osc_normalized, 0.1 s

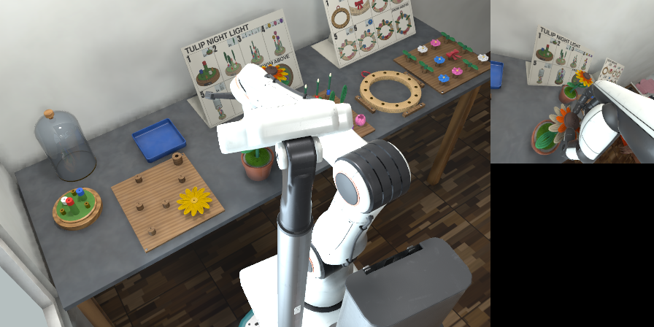R 505 -28 217, 1 -1 -100, 82 -57 1, 21, tips 24 38 154, 24 97 156, 9 64 89, -18 86 166, -31 60 72. Base. Camera -375 340 1153, 61 -22 -76, -40 -92 -5

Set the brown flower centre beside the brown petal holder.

[0.000, 0.000, 0.000, 0.000, 0.000, 0.000, 0.91, 0.000, 0.000, 0.000, 0.000, 0.000, 0.000, 0.000, 0.000, 0.000, 0.000, 0.000, 0.000, 0.000, 0.000, 0.000, 0.000, 0.000, 0.000]
